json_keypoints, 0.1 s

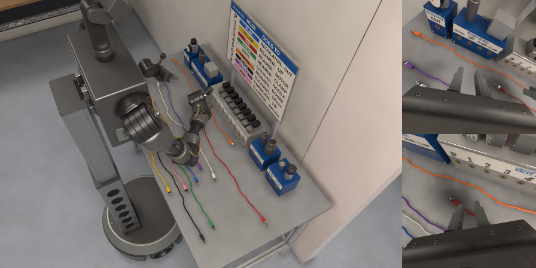R 471 83 86, 34 32 -89, 58 -81 -8, 25. L 413 318 145, 71 10 -70, 21 -97 8, 26. Base. Camera -52 -906 1437, 26 51 -82, 89 -46 0
{"right": {"points": [430.3, 44.7, 192.3, 457.4, 101.6, 87.7, 483.7, 64.6, 84.2]}, "left": {"points": [327.5, 306.3, 228.5, 417.5, 295.8, 146.6, 407.8, 340.6, 143.1]}, "base": [0.0, 0.0, 0.000]}

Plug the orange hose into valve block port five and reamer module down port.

{"right": {"points": [430.0, 37.6, 193.1, 465.0, 88.9, 87.9, 484.0, 47.7, 84.0]}, "left": {"points": [344.4, 327.3, 225.2, 431.2, 323.2, 139.4, 416.6, 366.6, 134.9]}}
